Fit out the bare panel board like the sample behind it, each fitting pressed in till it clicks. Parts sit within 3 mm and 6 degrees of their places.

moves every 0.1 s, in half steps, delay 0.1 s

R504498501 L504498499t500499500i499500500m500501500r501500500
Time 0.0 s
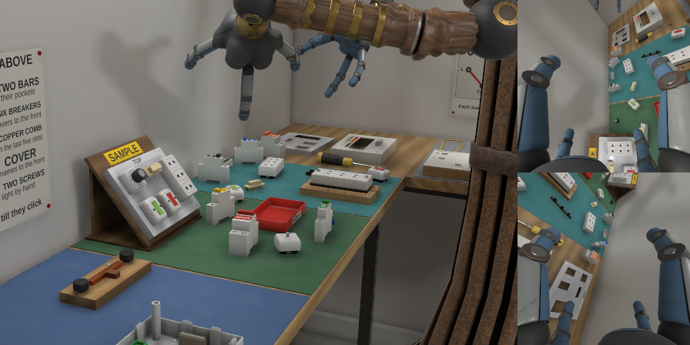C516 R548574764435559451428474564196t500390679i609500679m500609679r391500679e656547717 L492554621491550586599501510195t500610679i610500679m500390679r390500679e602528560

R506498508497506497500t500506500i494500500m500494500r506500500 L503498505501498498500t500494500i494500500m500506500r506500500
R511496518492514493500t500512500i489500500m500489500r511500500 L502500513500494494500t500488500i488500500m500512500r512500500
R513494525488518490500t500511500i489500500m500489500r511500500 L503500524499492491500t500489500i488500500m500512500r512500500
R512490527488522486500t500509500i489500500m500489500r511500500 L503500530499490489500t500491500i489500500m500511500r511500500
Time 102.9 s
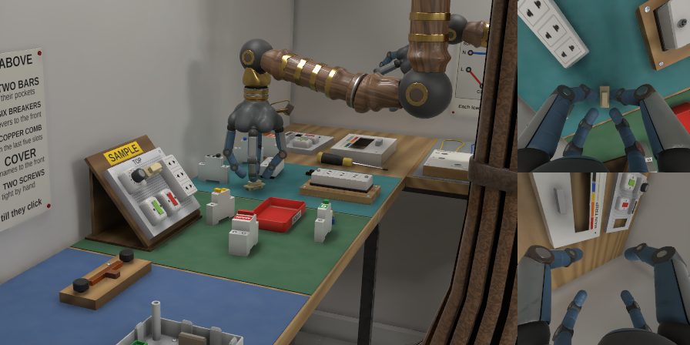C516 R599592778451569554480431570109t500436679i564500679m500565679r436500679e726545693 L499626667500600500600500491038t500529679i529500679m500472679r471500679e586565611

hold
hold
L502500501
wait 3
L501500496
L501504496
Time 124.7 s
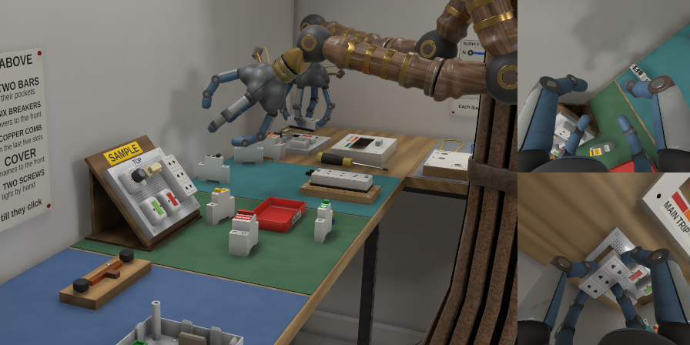C516 R539621797497600501457500410042t500470678i555500678m500531678r444500678e618555726 L480592653429567523531499595088t500554679i554500679m500446679r446500679e623553590

R504510501
hold
hold
hold
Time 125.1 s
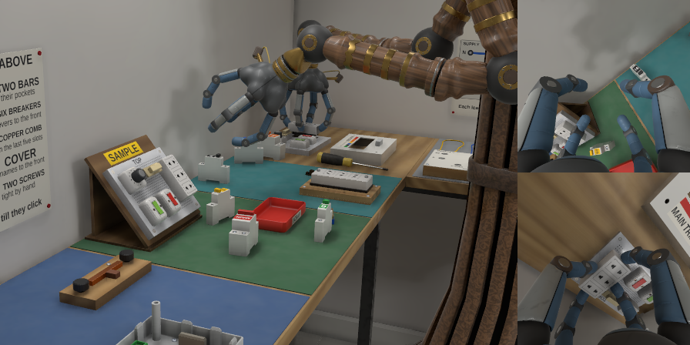C516 R539624797499600500458499409042t500470678i555500678m500531678r444500678e617554727 L481592652429567523531499595088t500554679i554500679m500446679r446500679e623553590

hold
Ri486499497r514499497
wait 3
Rt500511495i483499496m500483492r517499496
R503502499501500498500t500513495i480499495m500481491r520499495
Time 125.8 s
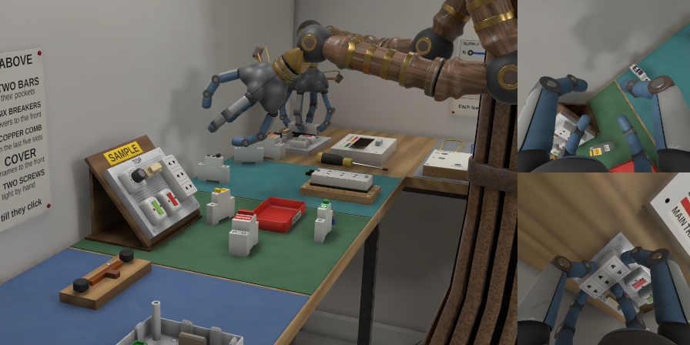C516 R539624797499600500458500409042t500470678i555500679m500531678r444500678e617554727 L480592653429567523531499595088t500554679i554500679m500446679r446500679e623553590

R504506499t500513494m500480490
R503508499
R503510499r521499495
R503510499
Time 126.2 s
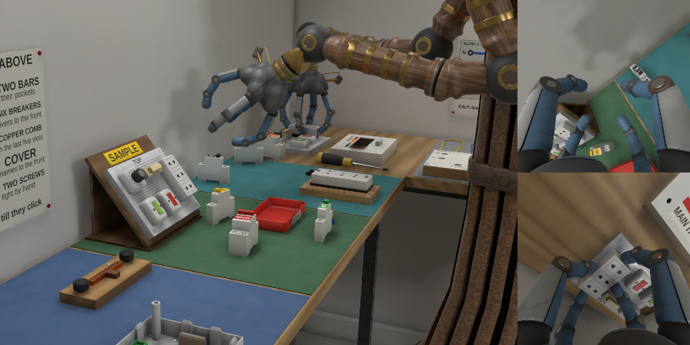C516 R539626797500600500458500409041t500470678i555500679m500531678r444500678e617554727 L480592653429567523531499595088t500554679i554500679m500446679r446500679e623553590

R502510501
R502506501
hold
hold
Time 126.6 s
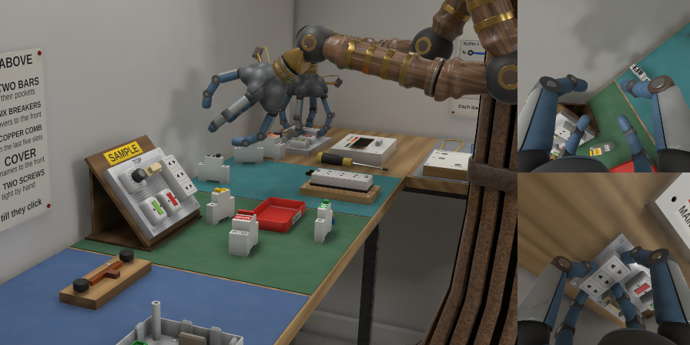C516 R539628797500600500458500409041t500470678i555500679m500531678r444500678e617554727 L480592653429567523531499595088t500554679i554500679m500446679r446500679e623553590

R503504499t500517492i475499493m500476488r525499493
R503510499t500525486i461499485m500464478r539499485
R503516499t500528484i457499483m500461475r542499483
R503526499r543499483
R504532499498500499500t500528484i457500482r542500483
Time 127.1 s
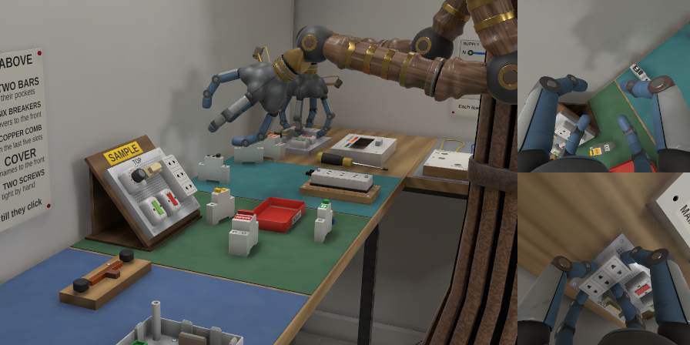C516 R539628797499600501458500409040t500471678i554500678m500530677r445500678e617554727 L481592652429567523531499595088t500554679i554500679m500446679r446500679e623553590

R504536499
hold
R504534499t500521489i466500489m500470483r533500489
R504524499t500507497i488500498m500489496r512500498
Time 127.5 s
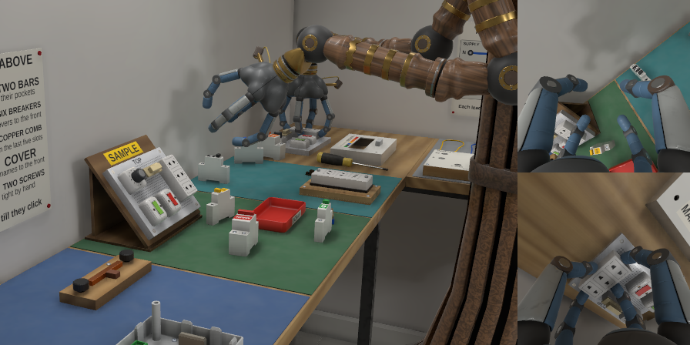C516 R539629797500600500458500409040t500471677i554500678m500531677r445500677e616554728 L481592652429567523531499595088t500554679i554500679m500446679r446500679e623553590

R504512499t500499500i500500501m500500501r500500501e501502492
R503502499t500499500i501500500m500501500r499500500
R503494499t500498500i501500500m500501500r499500500
R503490499t500498500i501500500m500501500r498500500
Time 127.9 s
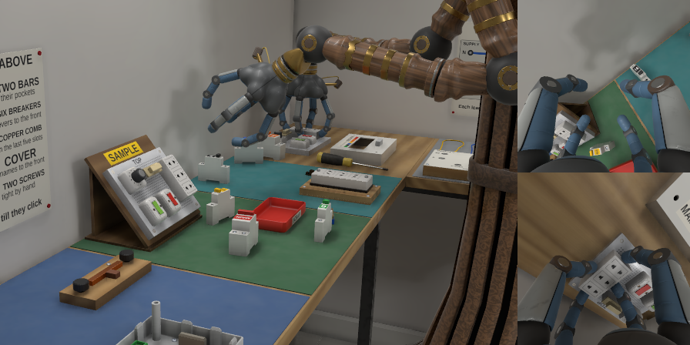C516 R539629797500600500458500409045t500469678i557500678m501533678r443500678e616554727 L480592653429567523531499595088t500554679i554500679m500446679r446500679e623553590

R503490497t500493500i504500500m500507500r495500500
Rt500481500i512500500m499521499r488500500
R503496499t500476500i516500500m499524500r484500500
Rt500481501i511500501r489500501
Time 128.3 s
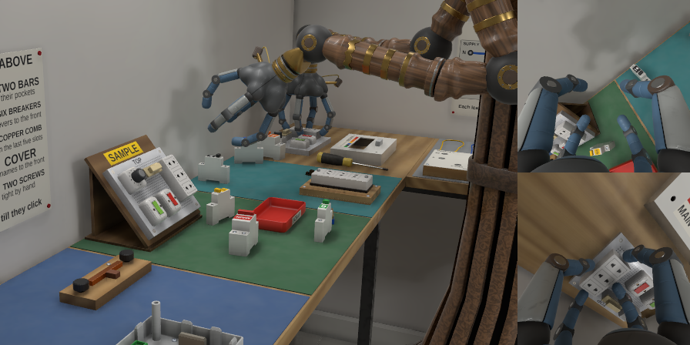C516 R539627797500600500458500409069t500456678i564500678m500545678r436501678e616554727 L481592652429567523531499595088t500554679i554500679m500446679r446500679e623553590

Ri504500501m500509501r496500501
Ri498500500r501499500
Ri496500500r504499500
Ri495500500r504500500
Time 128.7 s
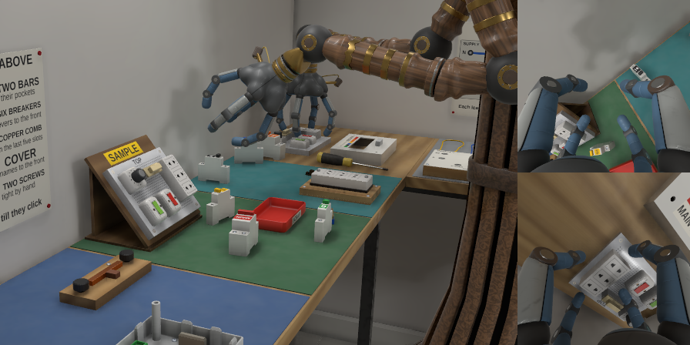C516 R539627797500600500458500409097t500442679i571500679m500558679r429500679e616554727 L480592653429567523531499595088t500554679i554500679m500446679r446500679e623553590

Ri495500500r505500500
Ri495500500r505500500
Ri495500500r505500500
R503488499i495500500r505500500
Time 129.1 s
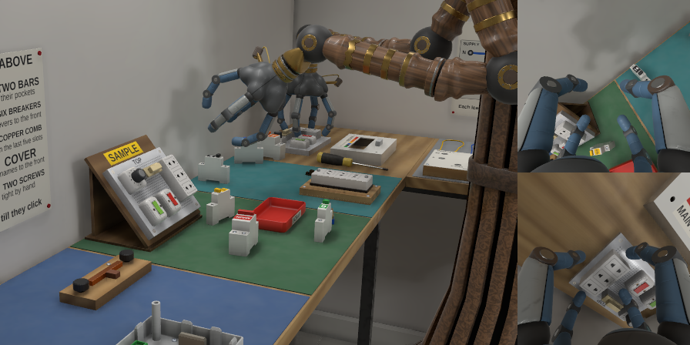C516 R539627797500600500458500409097t500442679i565500679m500558679r434500679e616554727 L481592652429567523531499595088t500554679i554500679m500446679r446500679e623553590

R504468499501500503500i495500500r505500500
R511446497507500511500i495500500r505500500
R521428494515500519500r504500500
R532422491519500525500t500494500i504500500m500506500r497500500
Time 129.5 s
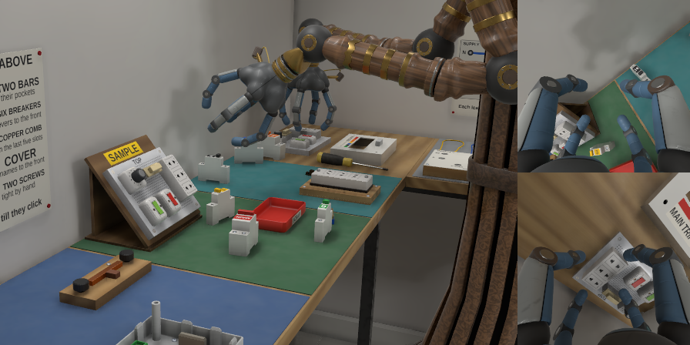C516 R540619797494600504458501409097t500442679i560500679m500558679r439500679e624558723 L480592653429567523531499595088t500554679i554500679m500446679r446500679e623553590

R543430491524500531500t500488500i510500500m500511500r490500500
R549442491526500536500t500484500i516500500m500516500r485500500
R551458491527500534500t500483500i518500500m500518500r482500500
R547470490527500534500t500483500i519500500m500519500r482500500
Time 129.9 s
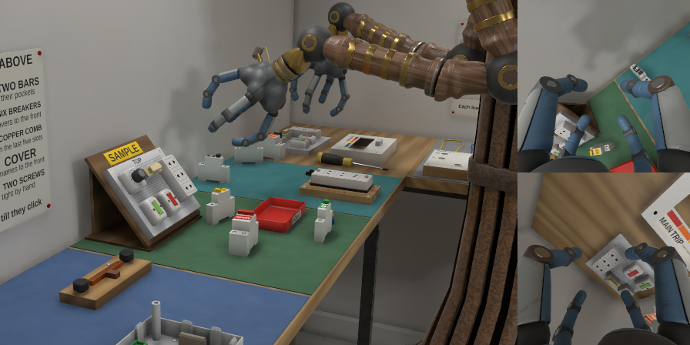C516 R548604796472593522457508410123t500428679i571500679m500570679r429500679e650565715 L481592652429567523531499595088t500554679i554500679m500446679r446500679e623553590

R547476492527500534500t500484500i516500500m500517500r484500500
R551478491529500534500
R554476488531502533500i505500499e642486455
R557476485529502528500e625480452
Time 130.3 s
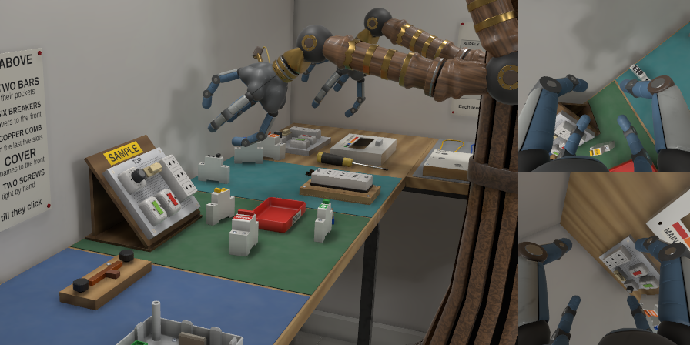C516 R558598795451577541453517413159t500410679i588500680m500589679r412500679e681565707 L481592653429567523531499595088t500554679i554500679m500446679r446500679e623553590

R559476485522502522500e606476458
R555480486515500511500i501500500
R549482491508500502500
R540486492503502499500
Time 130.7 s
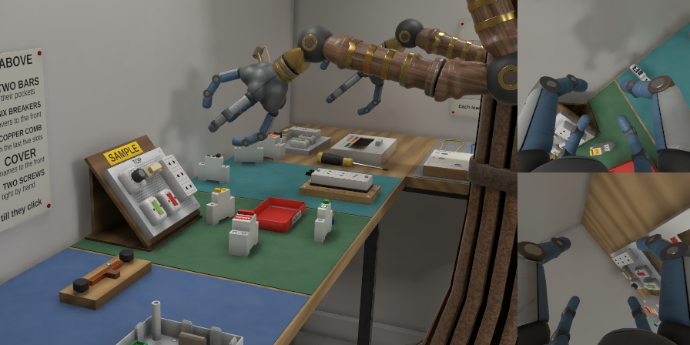C516 R570593792443564552450523417161t500410679i590500679m500590679r411500679e698560701 L481592653429567523531499595088t500554679i554500679m500446679r446500679e623553590

R533490494503502497500
R525492493
R518494495
R509496499
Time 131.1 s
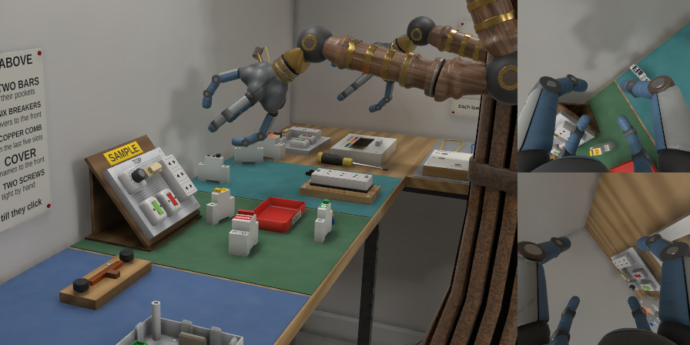C516 R577591791445564553450525417161t500410679i590500679m500590679r411500679e703558699 L481592653429567523531499595088t500554679i554500679m500446679r446500679e623553590

R504498499
hold
hold
hold
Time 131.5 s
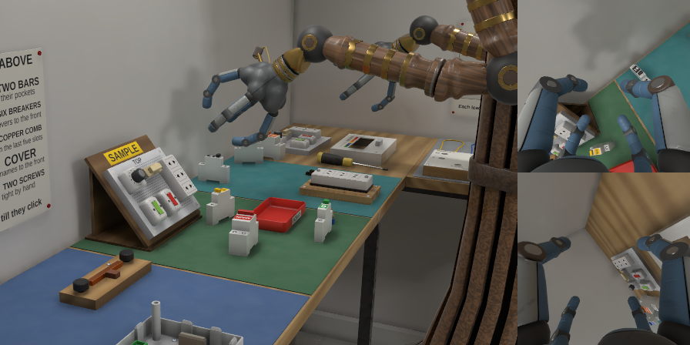C516 R577590791445564553450525417161t500410679i590500679m500590679r411500679e704558699 L481592653429567523531499595088t500554679i554500679m500446679r446500679e623553590

hold
hold
hold
hold
R501500496
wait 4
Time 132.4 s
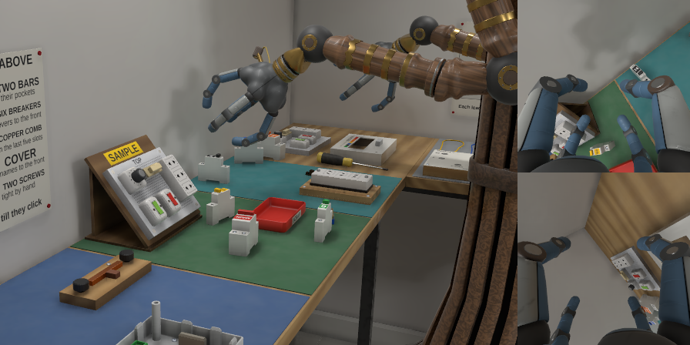C516 R577590790445564553449525417161t500410679i590500679m500590679r411500679e704558698 L481592653429567523531499595088t500554679i554500679m500446679r446500679e623553590

hold
hold
hold
hold
